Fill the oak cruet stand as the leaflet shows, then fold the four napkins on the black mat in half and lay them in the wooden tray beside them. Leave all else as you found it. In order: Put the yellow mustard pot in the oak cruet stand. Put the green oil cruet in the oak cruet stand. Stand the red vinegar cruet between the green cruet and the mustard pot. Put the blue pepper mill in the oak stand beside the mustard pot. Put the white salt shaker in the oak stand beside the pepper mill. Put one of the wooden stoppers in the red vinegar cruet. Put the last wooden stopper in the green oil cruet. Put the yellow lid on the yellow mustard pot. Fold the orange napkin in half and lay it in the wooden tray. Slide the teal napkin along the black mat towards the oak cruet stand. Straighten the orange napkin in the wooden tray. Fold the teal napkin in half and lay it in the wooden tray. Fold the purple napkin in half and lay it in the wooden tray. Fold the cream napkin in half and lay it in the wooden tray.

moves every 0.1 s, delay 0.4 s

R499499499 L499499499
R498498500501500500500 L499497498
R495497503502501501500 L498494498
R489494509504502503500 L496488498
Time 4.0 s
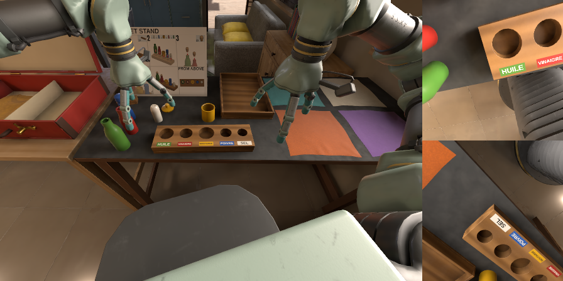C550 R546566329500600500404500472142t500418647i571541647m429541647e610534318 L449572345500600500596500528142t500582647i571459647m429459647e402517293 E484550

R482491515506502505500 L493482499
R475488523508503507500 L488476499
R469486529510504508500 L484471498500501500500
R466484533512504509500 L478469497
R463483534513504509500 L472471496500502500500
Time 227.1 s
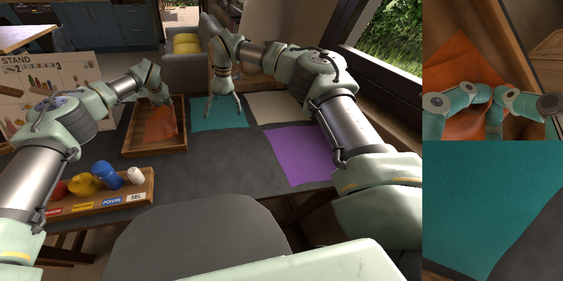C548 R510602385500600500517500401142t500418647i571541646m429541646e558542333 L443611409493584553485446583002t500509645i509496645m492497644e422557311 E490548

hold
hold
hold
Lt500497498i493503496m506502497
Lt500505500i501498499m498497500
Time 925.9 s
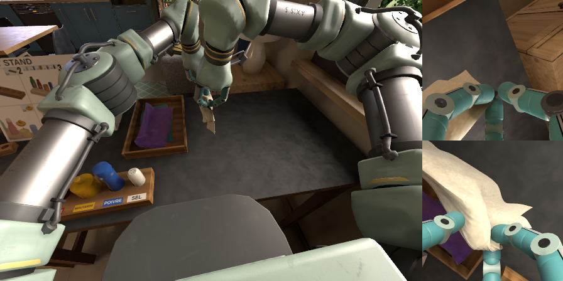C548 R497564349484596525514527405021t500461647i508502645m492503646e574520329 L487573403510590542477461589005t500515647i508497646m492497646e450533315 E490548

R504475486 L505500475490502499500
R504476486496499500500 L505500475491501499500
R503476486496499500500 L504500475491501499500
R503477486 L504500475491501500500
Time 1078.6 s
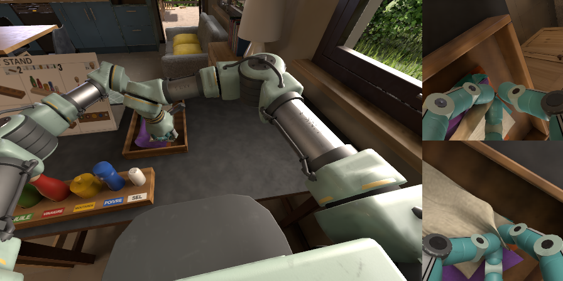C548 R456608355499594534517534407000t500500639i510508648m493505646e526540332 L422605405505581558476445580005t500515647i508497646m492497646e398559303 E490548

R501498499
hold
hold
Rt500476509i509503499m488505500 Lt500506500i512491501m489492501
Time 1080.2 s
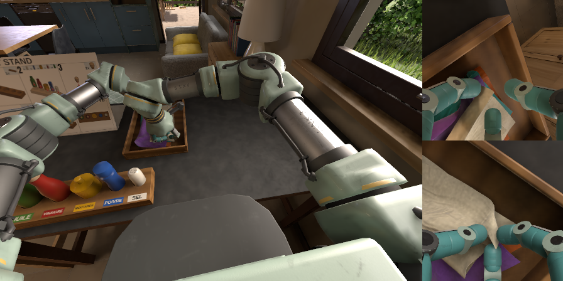C548 R456608355500594534522533408018t500482645i514508644m486508644e526539332 L422605405505581558476445580028t500522647i519489647m480489647e398559303 E490548

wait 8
R501498499 L501497498
R501496499 L501496498
R502494499500500501500 L501493499
R502491499 L501491499
R502490500499501502500 L501490499
R502489500 L502489498
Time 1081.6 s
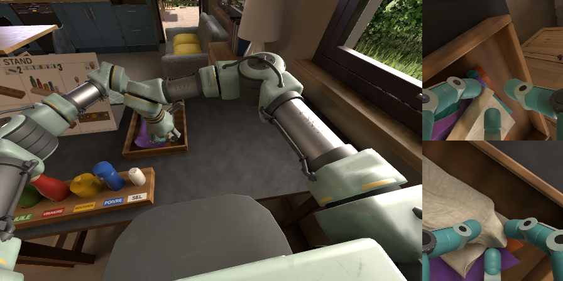C548 R456608355500594534522533408027t500478647i518511646m481511646e526539332 L422605405505581558476445580028t500522647i519489647m481489647e398559303 E490548

R502489499500501502500 L501489498500500501500
R502489499500501502500 L501488499
R502489499 L501488499
R502489499 L501489499
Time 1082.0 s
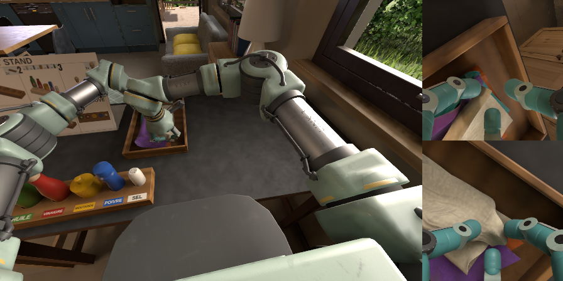C548 R456606355498594533521533408027t500478647i518511646m481511646e527538332 L422603405505581558475445580028t500522647i519489647m481489647e398558303 E490548

R502488499500501501500 L501489498
R502488499500501502500 L501489498
R502488499 L501488498500500501500
R502489499500501502500 L501488499
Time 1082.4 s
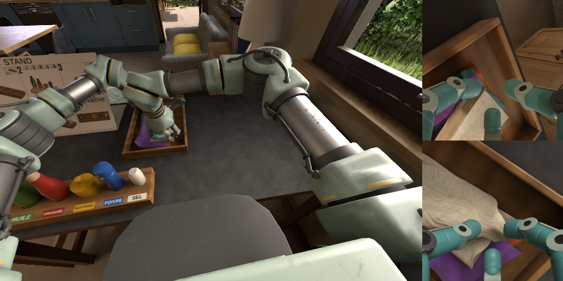C548 R457603355497594533519533408027t500478647i518511646m481511646e528536332 L422600405505581558476445580028t500522647i519489647m481489647e398556304 E490548

R502489499 L502489499
R502490499 L501491499
R501492499499500501500 L501492499
hold
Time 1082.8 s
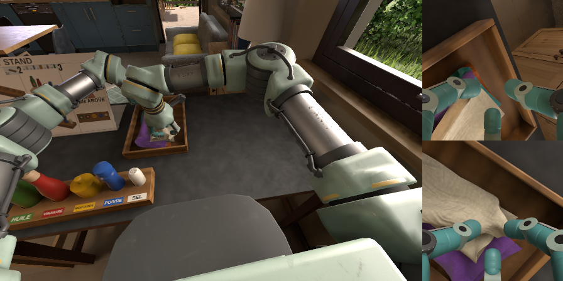C548 R457599355496594533518533407027t500478647i518511646m481511646e529534332 L422597405504581558476444580028t500522647i519489647m481489647e398554304 E490548

hold
hold
hold
R503497500500501501500t500492500i508504500m493504500 L502497498t500508500i507496500m493496500
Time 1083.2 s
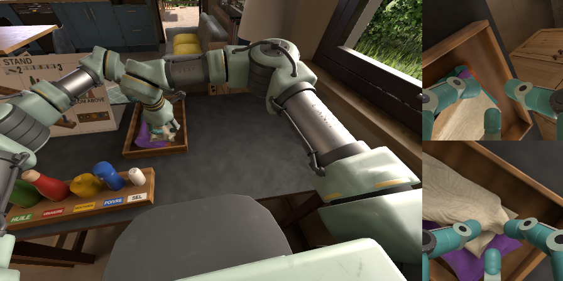C548 R457597355495594532517533407027t500478647i518511646m481511646e530533332 L422594405504581558476445580028t500522647i519489647m481489647e398552304 E490548

R504496500t500483500i515508500m486508500 L502496498t500517500i515492500m486492500e504503502
R506494500500502501500t500476500i521512500m479512500 L501495497t500524500i521488500m479488500e503503502
R508491500500502502500t500476500i522513500m478513500 L501494496499500501500t500524500i522487500m478488500
R511489501500503502500 L502492495i515491500
R513486501500504503500 L502489495498500501500
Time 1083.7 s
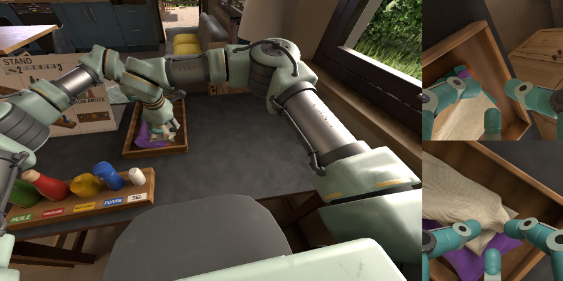C548 R457596355495595532517532407034t500475647i521512647m478512646e531533332 L422594405504581558476445580035t500526647i522488647m478487647e398552304 E490548

R515484502500504503500 L502488494
R516483502500504503500 L502488494498500501500
R516483502499504503500 L502487494
R516484502499505503500 L502486494498501501500
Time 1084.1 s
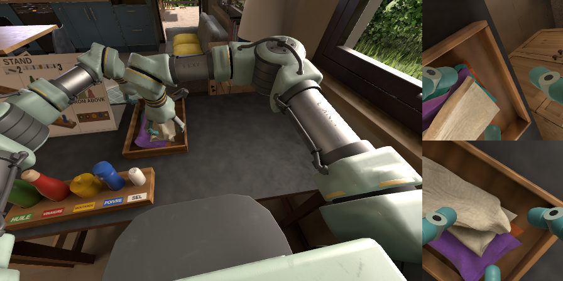C548 R459594355494595532514533406086t500449647i544525647m456525647e534532333 L422592404504582557477445580086t500552647i544475647m456475647e398551304 E490548

R517484502499505503500 L502487494
R518484502499505503500 L502487494
R519484501499504503500 L502487494499500501500
R520485501500504503500 L502486494498500501500
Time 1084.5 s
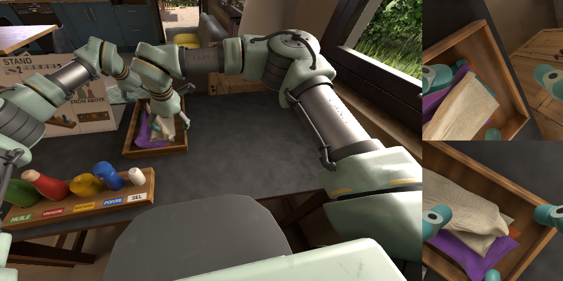C548 R464589356492594532508533406089t500448647i546526647m454526646e540529333 L423589403503583556477446581089t500553647i545474647m454474647e398548304 E490548

R521486501500505503500 L502487494
R522487501500505503500 L503487494498500501500
R523487501500505503500 L502487494
R524487501500505503500 L502487494498500501500
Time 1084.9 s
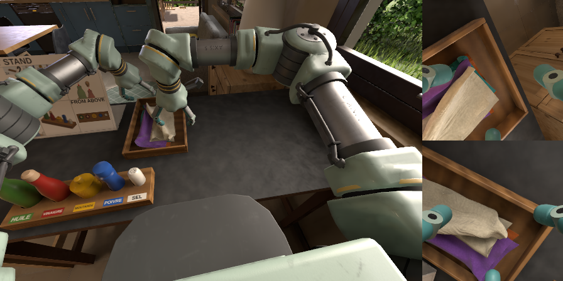C548 R469584357490594531502532405089t500448647i546526647m454526646e546527333 L423585401503584554478447582089t500553647i545474647m454474647e398546303 E490548

R524488501500505503500 L502488493
R524488501499505502500 L502487494498500501500
R524488501499505502500 L502487494
R524488501499505502500 L502487494498500501500
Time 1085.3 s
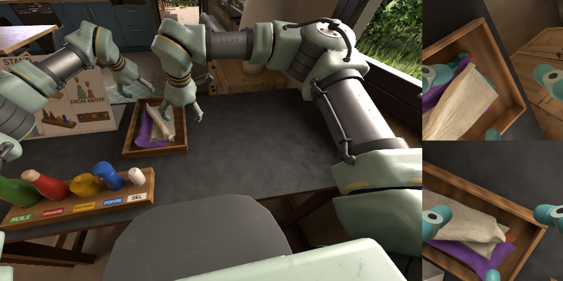C548 R476580358489594532496532405089t500448647i546526647m454526646e554525333 L423581400502585553478449583089t500553647i545474647m454474647e398543303 E490548

R525488501500505503500 L502487494
R524488500500504503500 L502487494498501501500
R524488500500504503500 L502487494
R523489500499504502500 L502488494
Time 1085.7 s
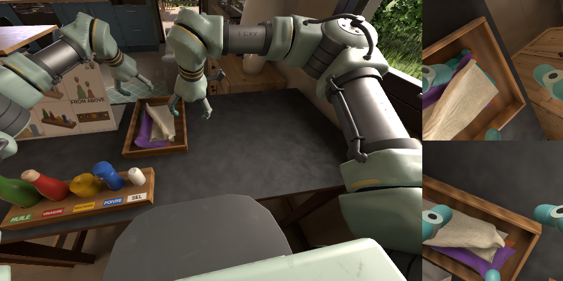C548 R484577359488594532490531405089t500448647i546526647m454526646e562524332 L423578398501586551479450584089t500553647i545474647m454474647e398540303 E490548

R520490501499504502500 L502489495499500501500
R517492501500504501500 L501491496
R512493500500503501500 L501493496
R508495499 L501495497499500500500
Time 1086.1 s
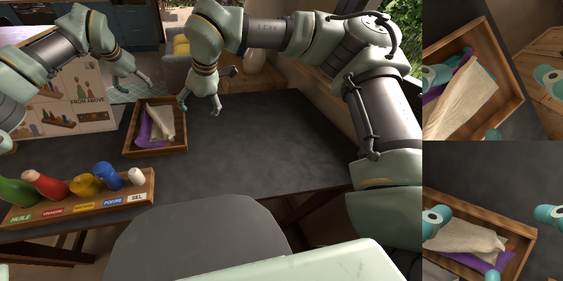C548 R491573359487594533484530406089t500448647i546526647m454526646e570523331 L424574397501587549480452585089t500553647i545474647m454474647e398537303 E490548

R505496499
hold
hold
hold
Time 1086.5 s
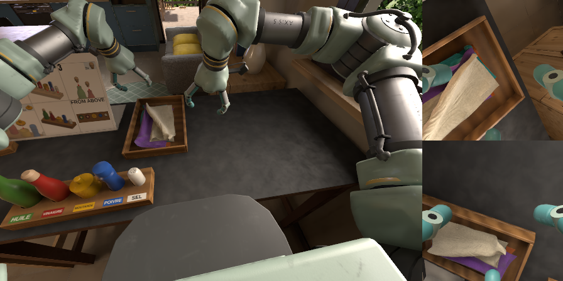C548 R496571360486594533480530407089t500448647i546526647m454526646e574523330 L424572396500587549480452586089t500553647i545474647m454474647e399535303 E490548

hold
hold
R500499499
R499499499
hold
